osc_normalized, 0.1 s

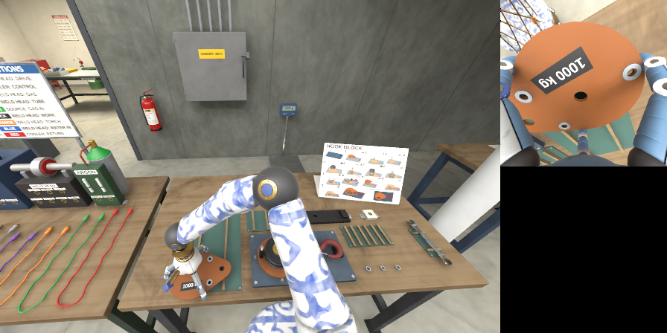R 331 361 23, 2 3 -100, 80 60 3, 142, tips 0 -93 136, 77 36 140, -74 41 140. Base. Camera 28 152 743, 80 0 -60, -1 -100 0

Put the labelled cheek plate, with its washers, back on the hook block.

[0.003, 0.002, 0.072, 0.000, 0.000, 0.000, -1.00, 0.000, 0.006, 0.008, 0.000, 0.000, 0.000, 0.000, 0.000, 0.000, 0.000, 0.000, 0.000]
